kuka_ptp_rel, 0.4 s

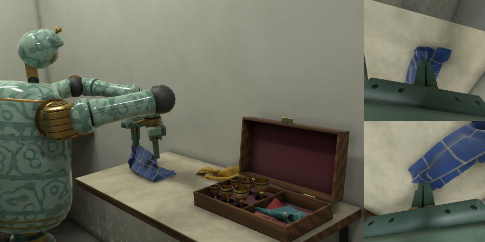R joints 106 21 -103 93 122 -94 127, 511 -71 96, 1 -1 -100, 46 89 0, 1. L joints 107 24 -102 89 130 -100 6, 519 100 112, -8 0 -100, 100 3 -8, 2. Torso joints 260. Base. Camera -373 -1504 586, 57 80 -21, 80 -59 -8

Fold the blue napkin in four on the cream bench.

R: PTP_REL {A1 -1.73, A2 -1.14, A3 0.19, A4 -4.07, A5 -0.92, A6 0.33, A7 -2.80}
R: GRIP(0.0)
L: PTP_REL {A1 -2.44, A2 -2.18, A3 0.44, A4 -6.71, A5 0.66, A6 -0.83, A7 -4.08}
L: GRIP(0.0)
